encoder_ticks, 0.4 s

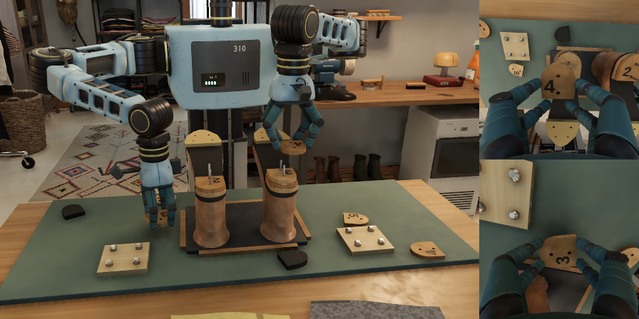R joints 92 52 -103 102 -91 79 42, 478 -228 934, 0 0 -100, -99 -14 0, 46, tips 19 -31 131, 19 32 131, -19 34 131, -19 -31 131. L joints 102 9 -88 59 -81 100 -43, 550 37 1110, -1 0 -100, -7 -100 0, 46, tips 19 30 131, 19 -33 131, -19 -20 129, -19 17 129. Torso joints 730. Base. Camera 1293 -238 1383, -90 21 -37, 23 97 0
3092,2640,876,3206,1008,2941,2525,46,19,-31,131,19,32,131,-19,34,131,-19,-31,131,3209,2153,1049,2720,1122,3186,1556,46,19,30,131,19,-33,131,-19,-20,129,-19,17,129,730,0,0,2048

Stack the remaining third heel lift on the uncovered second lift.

3092,2640,876,3206,1008,2941,2525,31,19,-25,130,19,27,130,-19,21,129,-19,-22,130,3200,2098,1043,2660,1111,3171,1532,31,19,22,130,19,-20,129,-19,-20,129,-19,17,129,730,0,0,2048
